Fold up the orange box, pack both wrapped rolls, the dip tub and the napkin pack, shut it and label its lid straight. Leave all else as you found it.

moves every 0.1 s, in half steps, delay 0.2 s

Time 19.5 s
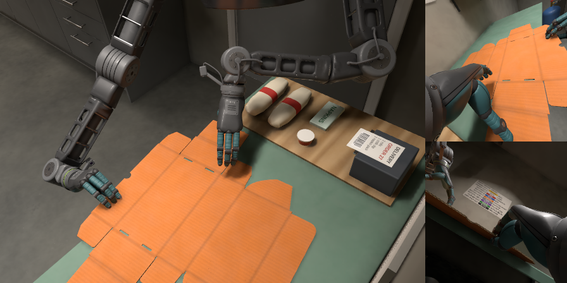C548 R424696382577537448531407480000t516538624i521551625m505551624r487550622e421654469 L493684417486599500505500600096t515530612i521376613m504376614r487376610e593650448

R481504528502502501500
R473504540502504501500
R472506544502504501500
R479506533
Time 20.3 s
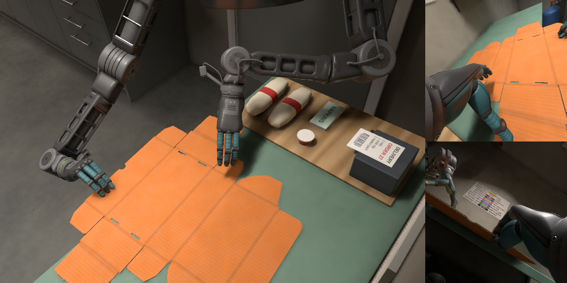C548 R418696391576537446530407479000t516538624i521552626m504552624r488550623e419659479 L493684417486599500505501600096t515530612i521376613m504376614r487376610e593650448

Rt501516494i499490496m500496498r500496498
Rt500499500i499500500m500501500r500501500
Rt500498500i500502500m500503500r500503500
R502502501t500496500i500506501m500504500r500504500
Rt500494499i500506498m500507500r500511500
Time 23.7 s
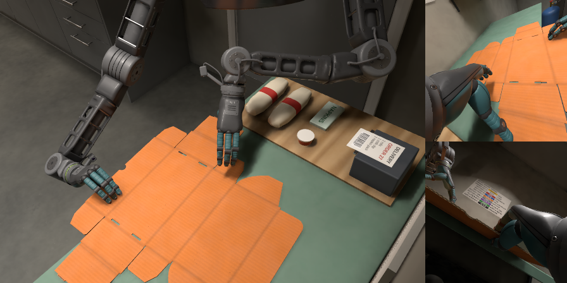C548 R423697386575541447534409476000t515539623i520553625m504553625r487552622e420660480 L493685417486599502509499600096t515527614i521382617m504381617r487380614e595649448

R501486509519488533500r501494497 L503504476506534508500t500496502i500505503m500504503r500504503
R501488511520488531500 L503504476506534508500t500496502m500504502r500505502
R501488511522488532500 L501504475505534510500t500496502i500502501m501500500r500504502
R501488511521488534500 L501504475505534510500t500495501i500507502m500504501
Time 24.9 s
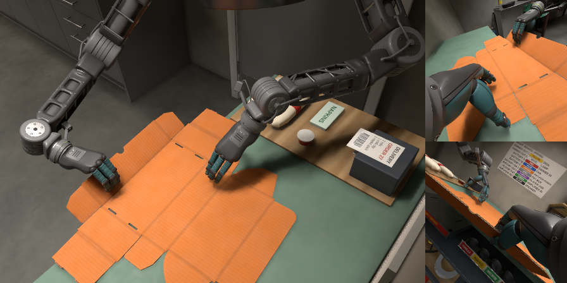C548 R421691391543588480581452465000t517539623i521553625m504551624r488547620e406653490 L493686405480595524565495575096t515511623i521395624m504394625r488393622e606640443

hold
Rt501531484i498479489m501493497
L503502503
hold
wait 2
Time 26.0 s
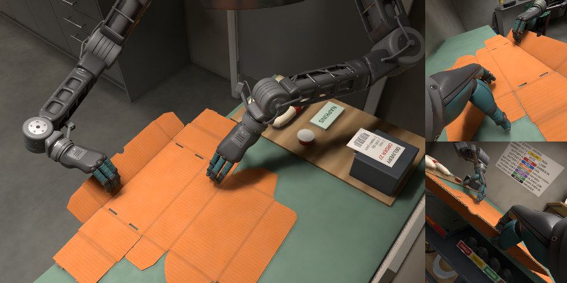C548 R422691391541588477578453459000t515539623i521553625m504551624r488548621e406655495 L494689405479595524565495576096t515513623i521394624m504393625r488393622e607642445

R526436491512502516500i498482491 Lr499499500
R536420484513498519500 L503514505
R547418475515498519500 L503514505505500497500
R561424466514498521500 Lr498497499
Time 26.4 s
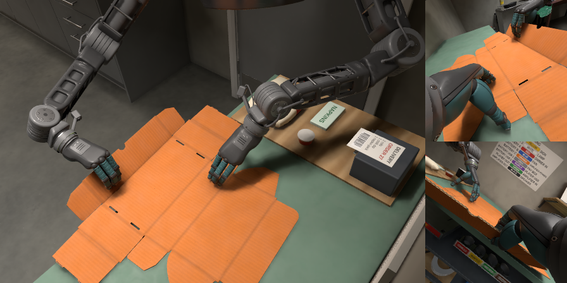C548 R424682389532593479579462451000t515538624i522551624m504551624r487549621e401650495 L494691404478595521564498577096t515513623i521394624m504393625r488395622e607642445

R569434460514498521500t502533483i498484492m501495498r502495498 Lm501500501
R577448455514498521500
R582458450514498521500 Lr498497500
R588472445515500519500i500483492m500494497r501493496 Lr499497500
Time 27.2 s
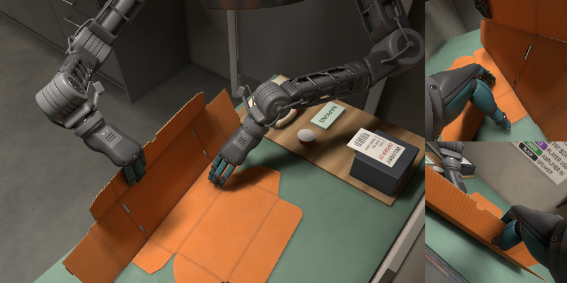C548 R450657370501600499585499448000t513540623i521551625m504551625r487551622e410637461 L494691404478595521564498577096t515512623i521394624m504393625r487392621e607642445

R519524493
R501524504502500501500
Lr498500500
R501526502 L504508507t500495501i500504501m500507500r499507501
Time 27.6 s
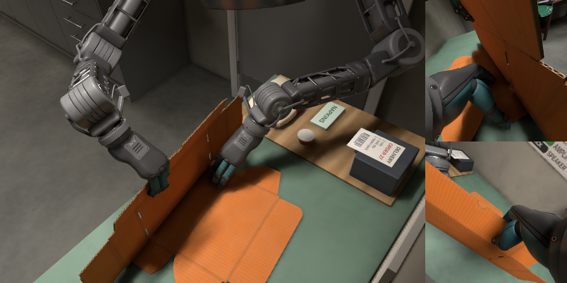C548 R459656364494600503585507448000t513540623i519552625m503552625r488551623e415635454 L494691404478595521564498577096t515512623i521394624m505393625r488392621e607642445

R510526495504498501500 L524490503t500489501i500511501m500513500r500513500
R521528486505496506500 L549472498505500497500t500490501i500509501m499512500r500512501
R530528478506496506500 L561462492501496498500t500487500i500512500m499512500r500512500
R530530476506496506500 L564464490496492499500t500487500i500512500m500512500r500512500
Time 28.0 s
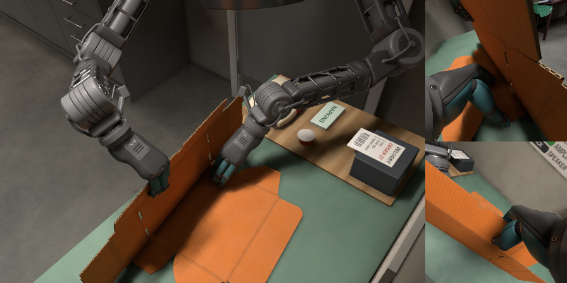C548 R460657363493600503586508450000t514540623i519552625m503552624r488551623e418634452 L497689404479595522564496577087t515504624i521402625m504402625r487401622e611641446

R529530475506496508500 L574464491494488500500t500488500i500512500m500512500r500512500
R531530474507496511500 L590464492490482499500t500487500i500512500m500512500r500512500e577472530
R535534473507496511500 L602464489488480498500t500496500i500502500m500501500r500506500
R535534473507498512500 L602464489488480498500t501485498i500507499m500503499r500506500
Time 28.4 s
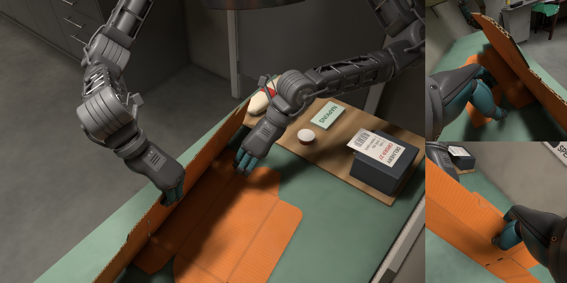C548 R468658357486599507587515453000t514541623i519552625m503552624r488551622e427631444 L513681401478596517558499582059t515490624i521416625m504416625r487415622e626636450

R530534478503500509500 L595466489488480498500t500497500i500505500m500505500r500505500
R525534480503500505500 L586470491489482496500t500498500m500505500
R527538479501500502500 L552482495492488498500i500500501m500501501
R532540476499500502500 L517494499t501488498i500506499m500502499
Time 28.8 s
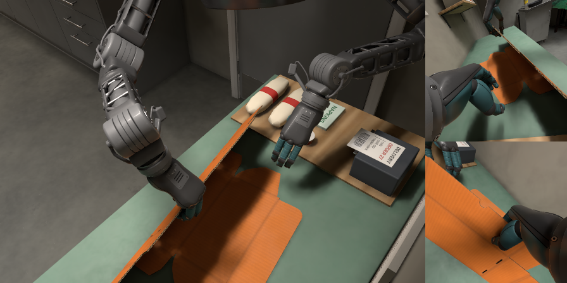C548 R475662353479597511586524455000t514541623i519553625m503552625r488551622e434628439 L532674398477597505546506589042t516479624i521423625m504421625r487422622e638632458

R521528486 Lt500501500i500501500m501500500
Lm500502500
Lt499507501i500497500
hold
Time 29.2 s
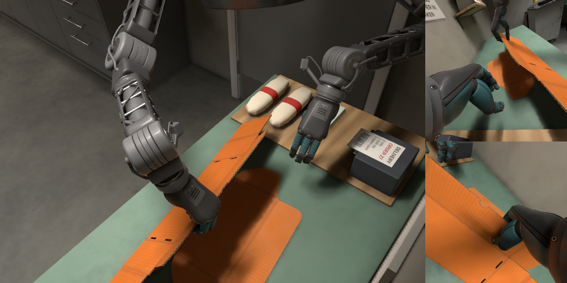C548 R480668349477596513585526454000t514541623i519553625m503552625r488551622e442626436 L539672397478597501541509591037t516477624i521427625m504424625r487424622e642630462

hold
hold
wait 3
R472486516492500485500 L505490516493490496500
R441462536485500474500 L513478533486480491500
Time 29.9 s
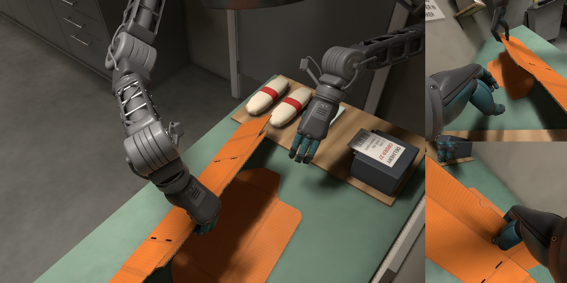C548 R480668348477596512585526454000t514541623i519553625m503552625r488551622e442626436 L539672397478597501541509591042t515482624i521425625m504425625r487424622e642630462

R420454549482500469500 L514474544482478490500
R420458551482500469500 L516474543482478490500
R423470547485500473500 L520472537482476490500
R426482544488500478500 L518474537482476490500e498506501
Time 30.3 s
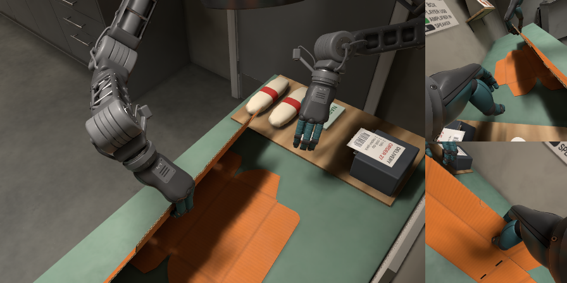C548 R467659357497600501588503452000t514541622i519553625m503552625r488551622e423634448 L543666405485598486528518594042t515482624i521425625m504425625r487424622e644631465

R428494538491500483500t505529485i501479490m502491495r500494497 L514474538482478490500
R431500533493498488500 L514474536484478491500
R435508528496498493500 L510484522490486493500
R438516525499500496500 L504496507
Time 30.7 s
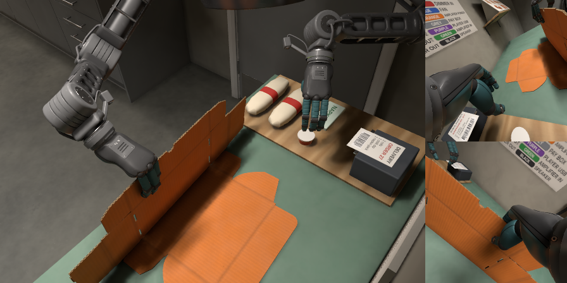C548 R452656365510599494587488453000t515541623i519554625m504552625r487550622e411639460 L547660412494595471512530595042t515482624i521425625m504425625r487424622e643633466

R440522525502500501500
R440530525503500503500
R449530522503500503500
R466526517503502503500t504531483i500479489m501493496r501497499 L500500500
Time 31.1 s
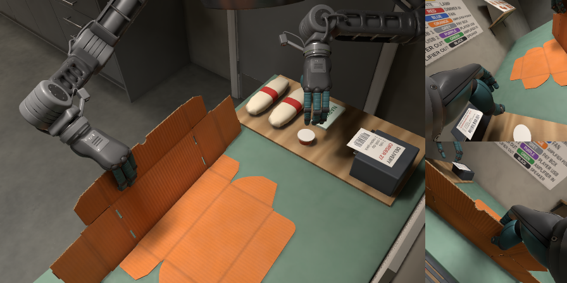C548 R439659370511599493587487452000t515540623i519553625m504551624r487548621e405639468 L547660413497595469511531594042t515482624i521425625m504425625r487424622e643634465

R481522509503506505500
R493524504505512506500
R508530500508522507500t504533482i499481490r501498499
R522538496510530507500 L499500496499500502500
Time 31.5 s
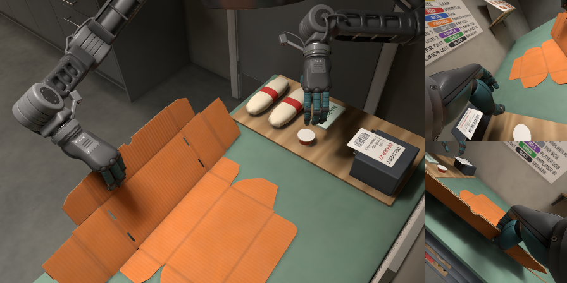C548 R434664372508600495585490448000t515539623i520552625m505551624r487548622e403639471 L547660413497595469511531594042t515482624i521425625m504425625r487424622e643634465

R526540496510534509500 L495500469498500508500
R526540496510536509500 L487498440496500513500
R525540493512536510500 L484498422495502517500
R525540493512536510500 L482498417494502519500e491500489
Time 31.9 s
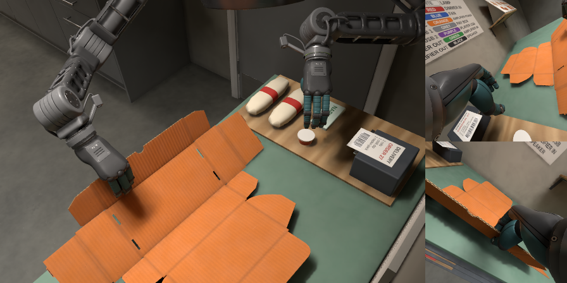C548 R438671372502600500570499429000t515539623i522552625m505552624r488550622e404642474 L545660406492594468509533594042t515482624i521425625m504425625r487424622e642634464

R525538493512534510500 L483498418494502521500e488498486
R524542497514532510500 L482496417492502520500e486502485
R520546502517522514500 L483496419492500519500e482506484
R518548510521512513500 L484498428495500517500
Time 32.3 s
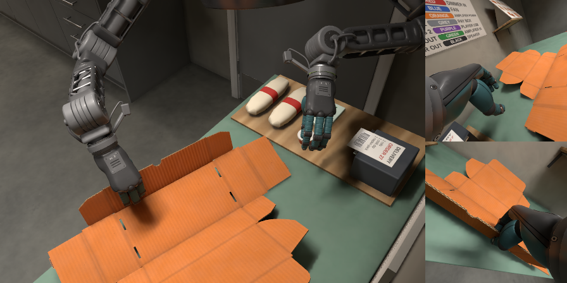C548 R443679371496600508550509414000t515539623i522551624m505552624r488550622e407645472 L541659388478591464506538592042t515482624i521425625m504425625r487424622e639634461

R515550513523506513500 L491500455496500511500
R514548515524502511500
R509532511
R503512505505500504500
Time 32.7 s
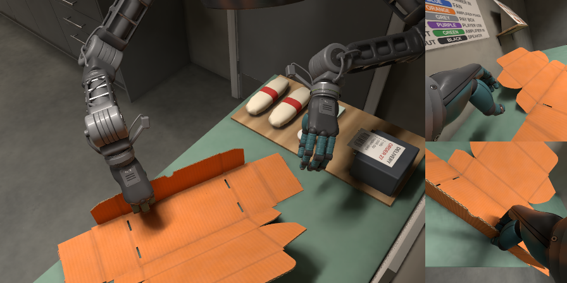C548 R446689374488597523544526414000t515539623i522552625m505552624r488550622e412646468 L538659378471588462502540591042t515482624i521425625m504425625r487424622e636635459

hold
hold
R500500500 L500500500
R501502498 L501500496 B499499501
R501502496 L502500494500502500500 B497497502
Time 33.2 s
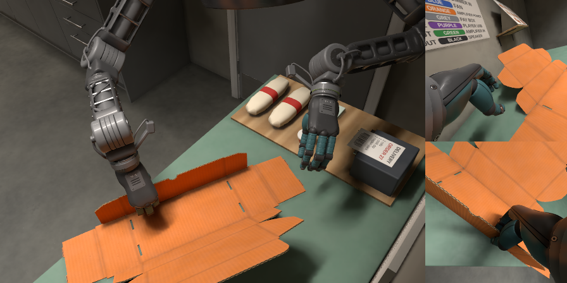C548 R447690374487596525544528415000t515539623i522552625m505552624r488550622e412646467 L538659378471588462502541591042t515482624i521425625m504425625r487424622e636635459

R504500493502502501500 L505500491 B495495503
R506502494 L506500487 B494493503
R507502492501502502500 L507500485500502500500 B493492504
R508502488501502502500 L508500481 B491491505
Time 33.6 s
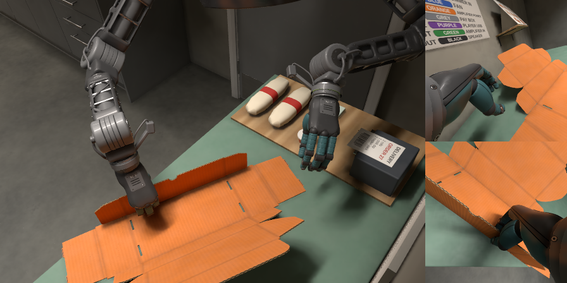C548 R447690374488596525544528415000t515539623i522552625m505552624r488550622e412646467 L538659378471588462503541591042t515482624i521425625m504425625r487424622e635635462

R510502488502502501500t504534481m500493497 L510500480500502500500 B491490506
R510502488502502501500 L510500480 B490489506
R507500485 L509500478500502500500 B490489506
R508502488502502501500 L510500480500504500500 B490489506
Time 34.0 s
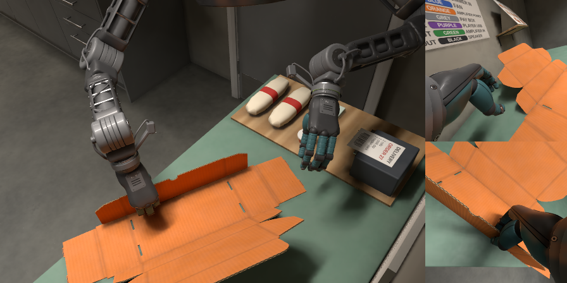C548 R447690374487596526544529415000t515539623i522552625m504552624r488550622e411646467 L538658378471588462502541591042t515482624i521425625m504425625r487424622e632634467

R508502488502504501500 L508500480 B490490506
R508502488 L508500481 B491491505
R507502490499502502500 L507500485500502500500 B492492504
R505500491 L506500487 B494493504
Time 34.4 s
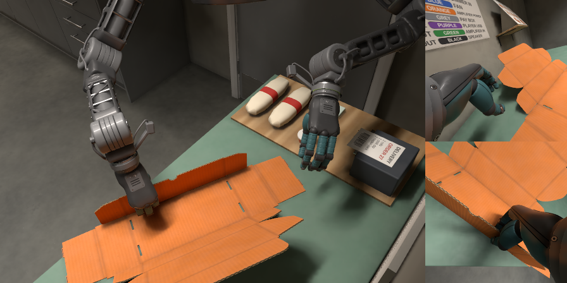C548 R447690375488596526544529415000t515539623i522552625m504552624r488550622e410646466 L538659378471588462502540591042t515482624i521425625m504425625r487424622e628633472

R504500495 L505500491 B496495503
R502500494 L502500492 B497497502
hold
hold
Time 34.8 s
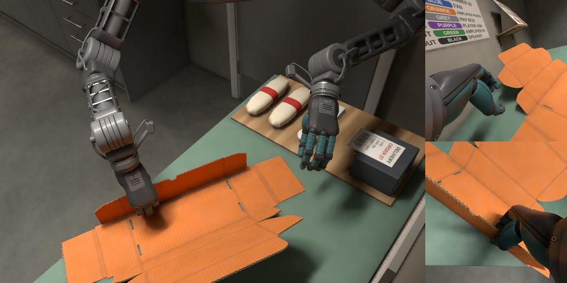C548 R447690374487596525544528415000t515539623i522552625m504552624r488550622e409645466 L538658378471588462502540591042t515482624i521425625m504425625r487424622e626632475

hold
R500510500500500500500 L496538486502500501500
R500520500 L493578475504500499500
R499516502 L490596470504498499500
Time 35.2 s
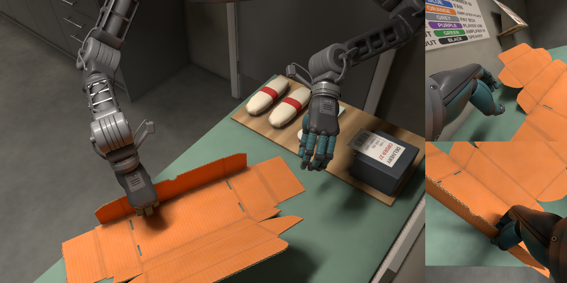C548 R447691374487596525544528415000t515539623i522552625m504552624r488550622e410646467 L538661377471588462502540592042t515482624i521425625m504425625r487424622e625633475

Rm500495498 L491594468502498499500e461534490
L490584472502498499500e464526489
L490568478
L484552483502500501500
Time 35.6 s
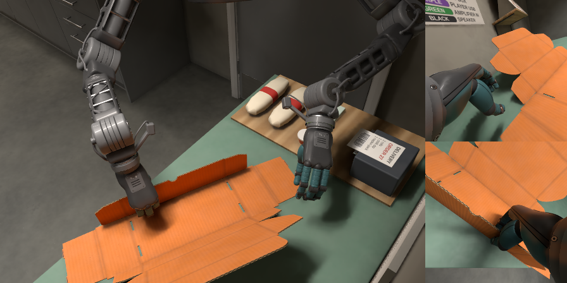C548 R447691374487596524544527414000t515538623i522551624m504551624r488549622e410646467 L535681370472589465502537593042t515482624i521425625m504425625r487424622e617640473

L476540482502500501500
L464530481
L459522483
L466514494
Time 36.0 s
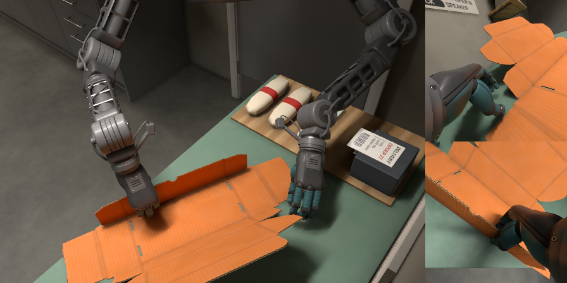C548 R447691374487596524544527414000t515538623i522551624m504551624r488549622e410646467 L530690366471589466502536593040t515480624i521425625m504425625r487424622e609644470

L475508505501498498500
L480496519t501506501
L479484529501498498500
L477476535499496496500t502507501e502500501
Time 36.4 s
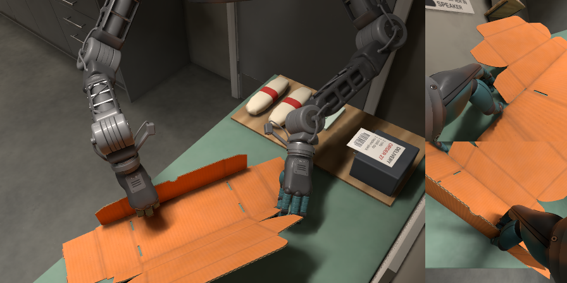C548 R447691374487596524544528414000t515538623i522551624m504551624r488549622e410646467 L524690366472590466501536593038t514478624i521425625m504425625r487424622e605646468

L473472534499494496500t501503500
L464472529500494494500t500499500
R499516504t504536480 L457478524500494494500i501501501
L455484518500494494500
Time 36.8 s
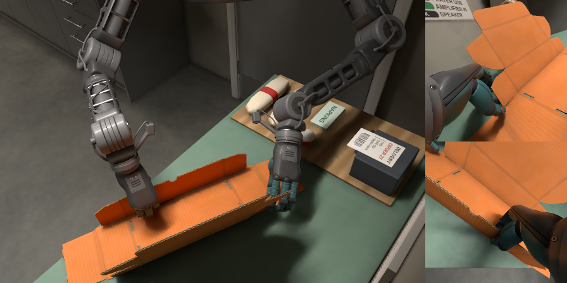C548 R447691374487596524544527414000t515538623i522551624m504551624r488549622e410646466 L518685372477591465499536593044t516483624i520424625m504425625r487424622e603646468

L457490510500494494500
L458494502500494494500
L459498496502492494500
L452504487506486494500i501502499m501499500e431494473
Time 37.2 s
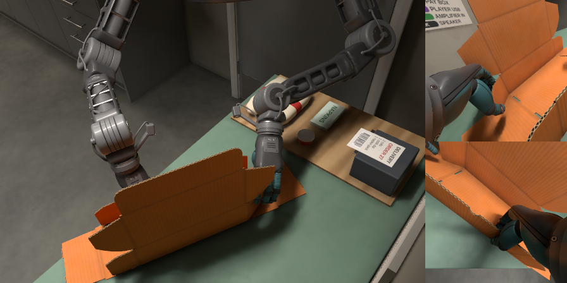C548 R447691373487596524544527414000t515539623i522551624m504551624r488549621e410646466 L510682374483591463495536593042t515482624i521424626m503426625r487424622e595648466

L444510479509480492500i501503499m501498500e410488466
L446516471509478492500
L462524465509478490500
L481526467509484492500i501500500
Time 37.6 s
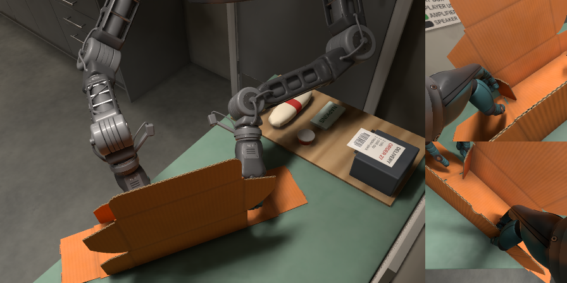C548 R447691373488596524544527414000t516539623i522552624m504551624r488548621e410646466 L501684370491593466485533593041t515482624i521426625m504425625r487424622e583647461

L491524474506490495500
L500516487502494499500i500499500
hold
L504502501i500498501
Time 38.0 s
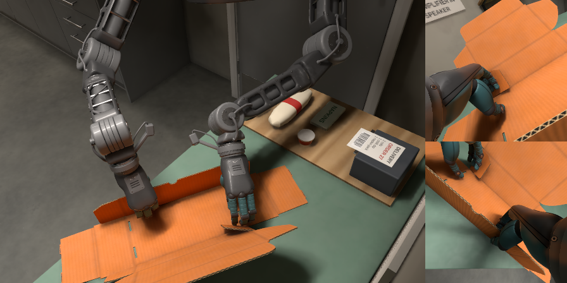C548 R447691373488596524544527414000t516539623i522552624m504551624r488548621e410646466 L497689363498595470476529593041t515482624i522427625m504424625r487424622e566644458

Li500497501
hold
L501502502i499497500
hold
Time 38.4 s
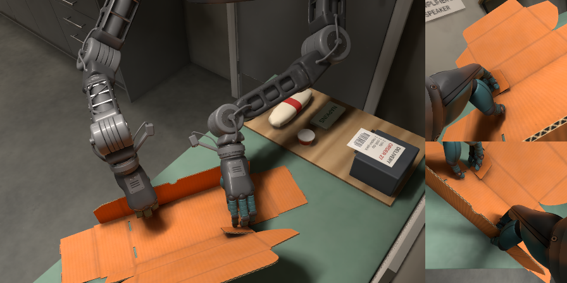C548 R447691373488596524544527414000t516539623i522552624m504551624r488548621e410646466 L497689363498595470476529593042t515482624i522426626m504424625r487424622e566644458

Li499497500
hold
hold
hold
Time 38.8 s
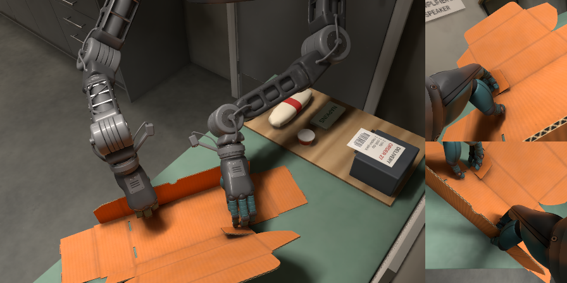C548 R447691373488596524544527414000t516539623i522552624m504551624r488548621e410646466 L497689363498595470476529593042t515482624i521425625m504424625r487424622e566644458

hold
L503504503i501498500
hold
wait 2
L505482518498506501500t500512500i500484500m500488500r500487500
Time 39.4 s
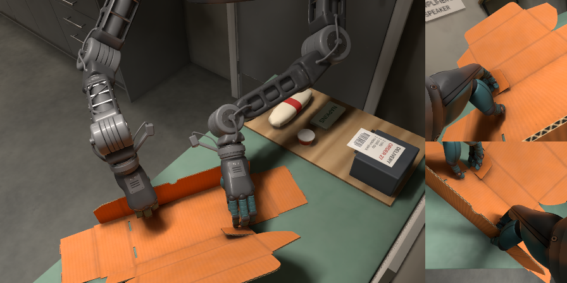C548 R447691373488596524544527414000t516539623i522552624m504551624r488548621e410646466 L498689363498595470476529593043t515482624i521424625m504424625r487424622e566644458

Rt504536479i498480490r500499500 L509462532495510503500t500515500i500478499m500485500r500485500
L510462528498508501500i500479499r500487500
L505468518498506501500i500488498
Ri499481491r500498499 L505452512498506501500e527488494
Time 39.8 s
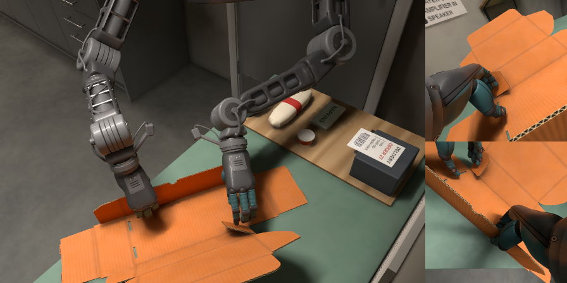C548 R447691373488596524544527414000t515539623i521552624m504551624r488548622e410646466 L499684367496595468480531593068t515493625i521407625m504412625r487412622e573645459

L509434511499506502500t500501500i499500500e529482488
R501516509 L507430511499506502500i500506501e524482489
L507442512498506499500i500509501
L503456518498508499500
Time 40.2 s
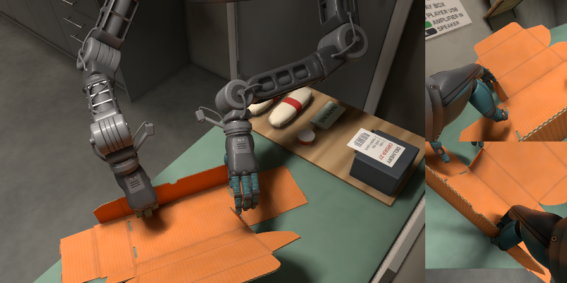C548 R447691373488596524544527414000t515539623i521552625m504551624r488548622e410646466 L500672369493594467483532593077t515497624i521400624m504410625r487409622e579643457

Rt504536479i499480490r501497499 L503470524498512499500i500504501
L499484537497522497500
L495498549495530494500
Ri500482492 L493506556494534494500
